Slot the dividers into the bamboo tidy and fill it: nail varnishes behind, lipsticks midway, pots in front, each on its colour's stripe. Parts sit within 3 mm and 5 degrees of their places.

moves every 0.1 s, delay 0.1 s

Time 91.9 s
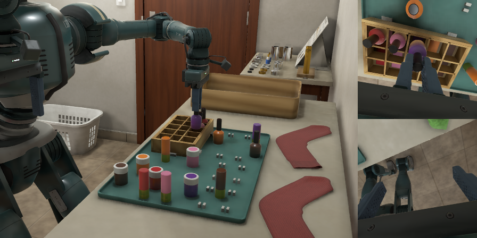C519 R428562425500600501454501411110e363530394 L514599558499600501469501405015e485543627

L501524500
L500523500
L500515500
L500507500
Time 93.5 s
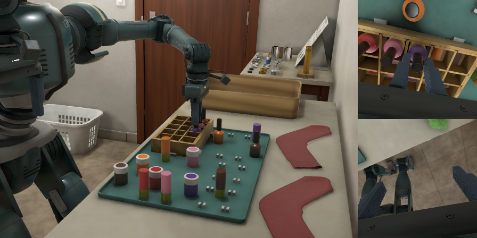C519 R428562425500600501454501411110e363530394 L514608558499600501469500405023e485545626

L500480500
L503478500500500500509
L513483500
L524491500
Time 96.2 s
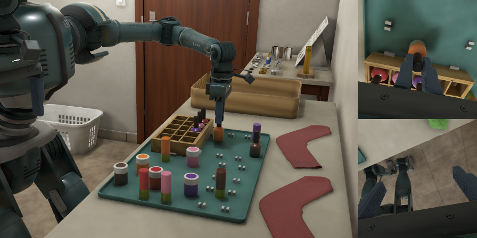C519 R428562425500600501454501411110e363530394 L532606558498600501470500405015e491546620

L479466489
L465473483e500490502
L456488479
L457500479
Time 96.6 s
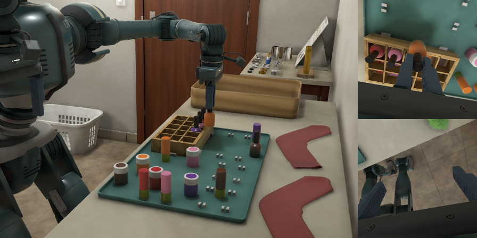C519 R428562425500600501454501411110e363530394 L520594552499600501470501405015e491542620

L470511485500501501500
L485514492
L494510497
hold
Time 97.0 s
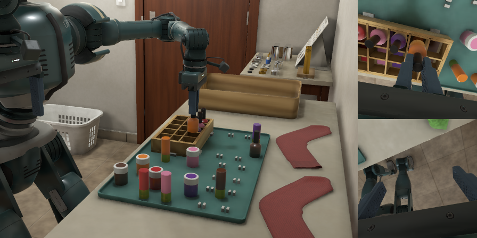C519 R428562425500600501454501411110e363530394 L511598548498600501469501405015e492543619

L500500500
hold
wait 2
L501502500
L501506500
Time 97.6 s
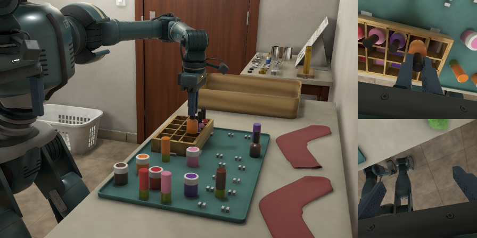C519 R428562425500600501454501411110e363530394 L511598548498600501469501405015e492543619

L500513500
L500518500
L500521500
L500519500
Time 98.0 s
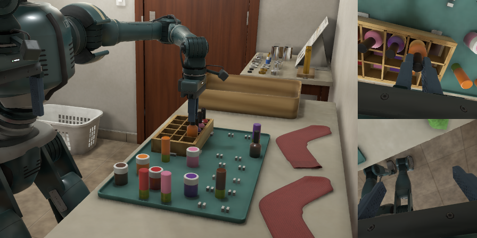C519 R428562425500600501454501411110e363530394 L511604548498600501469501405015e492545619

L500514500
L500507500
hold
hold
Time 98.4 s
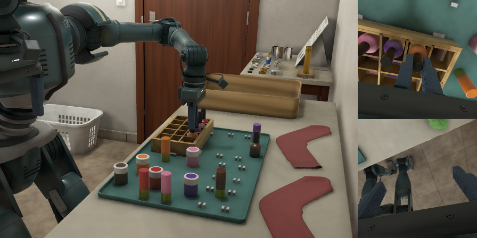C519 R428562425500600501454501411110e363530394 L511609548498600501469501405015e492546619

L500501500500500500510
L500501500500500500508
hold
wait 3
L500492500
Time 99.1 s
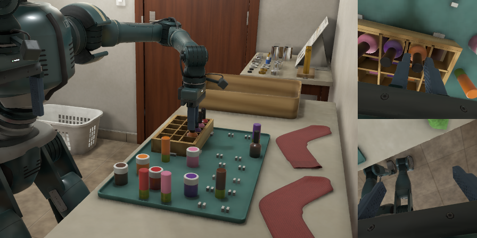C519 R428562425500600501454501411110e363530394 L511609548498600501469501405023e492547619

L500484500
L502477500
L506476498500500500509
L520481494
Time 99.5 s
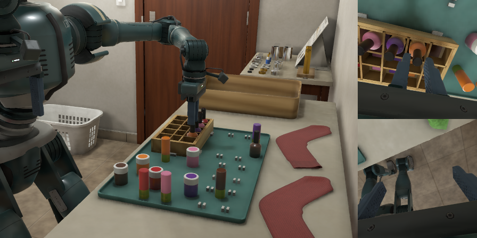C519 R428562425500600501454501411110e363530394 L511603548498600501469500405023e492545619

L534489489e513495483
L546496486e517496475
L552500484
L554503484
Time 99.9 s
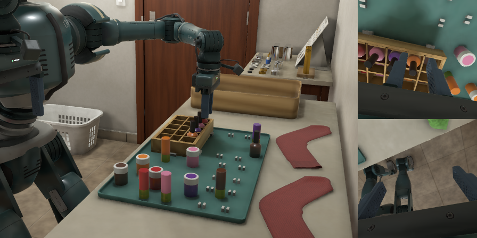C519 R428562425500600501454501411110e363530394 L527598543498600501469500405032e498543609

L554504483
L553506484500499499500
L549507485
L537508489
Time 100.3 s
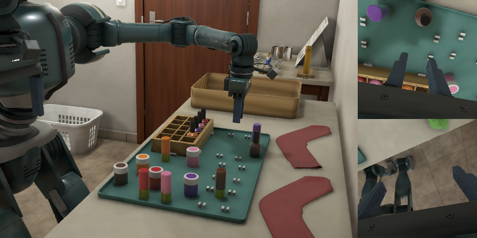C519 R428562425500600501454501411110e363530394 L549600536498600501470500405032e505544593

L523507493
L511504497
hold
hold
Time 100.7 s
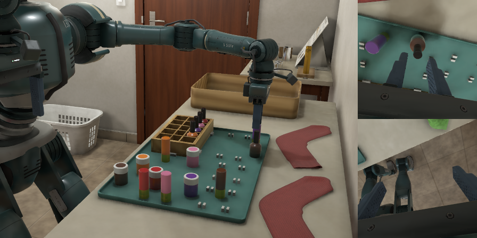C519 R428562425500600501454501411110e363530394 L558602533498600501470500405032e507545587

hold
hold
L500509500
L500517500
L500521500
